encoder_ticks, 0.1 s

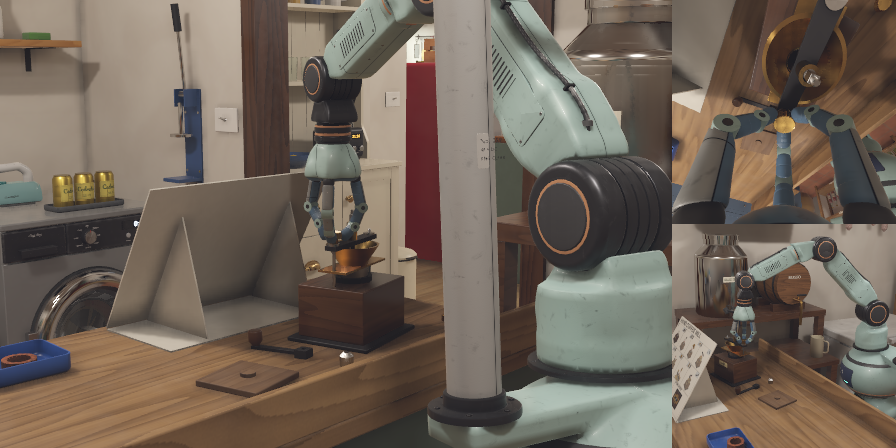R joints -3 33 80 -1 61 161, 573 31 189, 1 -1 -100, -93 -38 0, 19, tips 0 -17 146, 15 9 146, -16 9 146. Torso joints 312. Base. Camera -766 710 457, 88 -45 -17, -46 -89 -1
2011,2427,2959,2040,2747,3885,19,0,-17,146,15,9,146,-16,9,146,312,0,0,2048

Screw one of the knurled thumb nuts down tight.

2011,2427,2958,2040,2749,3884,22,0,-19,146,18,11,146,-18,9,146,312,0,0,2048
